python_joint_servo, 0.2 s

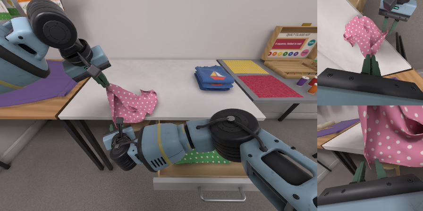R joints 114 -8 -114 82 3 -61 106, 584 195 758, 83 43 -35, 46 -89 1, 28. L joints 123 39 -65 98 75 -95 -97, 611 194 968, 40 -11 -91, -41 87 -28, 2. Torso joints 293. Base. Head 0 42. Camera 232 0 1200, 74 0 -67, 0 -100 0
right.servo_j([1.984, -0.146, -1.989, 1.426, 0.058, -1.069, 1.845])
right.gripper.move(0.028)
left.servo_j([2.144, 0.687, -1.142, 1.714, 1.316, -1.663, -1.698])
left.gripper.move(0.002)
torso.move(0.293)
base.move(0.000, 0.000, 0.000)
head.move(0.000, 0.733)

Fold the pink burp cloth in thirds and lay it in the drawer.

right.servo_j([1.978, -0.153, -1.987, 1.402, 0.056, -1.053, 1.843])
left.servo_j([2.144, 0.687, -1.142, 1.714, 1.316, -1.663, -1.699])
left.gripper.move(0.000)
